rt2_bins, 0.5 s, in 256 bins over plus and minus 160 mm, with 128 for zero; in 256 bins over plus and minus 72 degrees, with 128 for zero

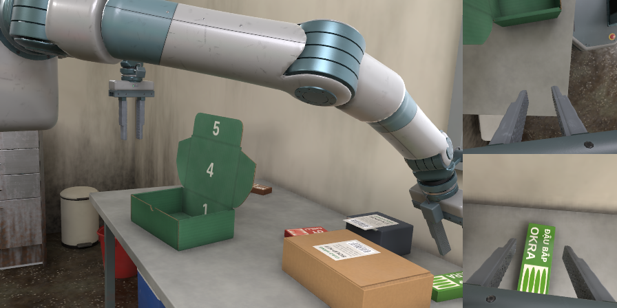R 771 -607 74, 48 -13 -87, -26 -97 0, 79. L 460 274 216, 0 0 -100, -100 1 0, 40. Base. Camera -157 -1009 434, 61 77 -19, 79 -61 4

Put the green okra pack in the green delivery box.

0 119 130 91 128 128 127 116 128 128 128 128 128 128 175 128 128 128
